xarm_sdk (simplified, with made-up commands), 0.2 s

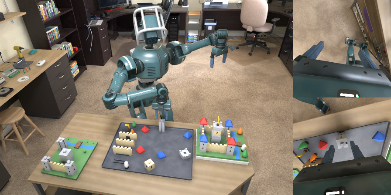R 396 -173 113, 1 -1 -100, 69 73 0, 50. L 358 342 315, 0 0 -100, 0 -100 0, 110. Base. Camera 1262 -794 1006, -71 42 -57, 54 84 -5
right.set_servo_cartesian([396.1, -173.1, 113.3, -179.9, 0.6, 136.7])
right.set_gripper_position(388)
left.set_servo_cartesian([358.0, 341.8, 314.9, -179.7, -0.2, 0.3])
left.set_gripper_position(850)
base.move(0.0, 0.0, 0.0)

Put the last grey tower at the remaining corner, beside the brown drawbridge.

right.set_servo_cartesian([397.4, -174.2, 101.1, -180.2, -0.1, 136.0])
left.set_servo_cartesian([358.0, 341.7, 315.2, -179.7, -0.2, 0.3])
base.move(-0.1, 0.1, 0.0)
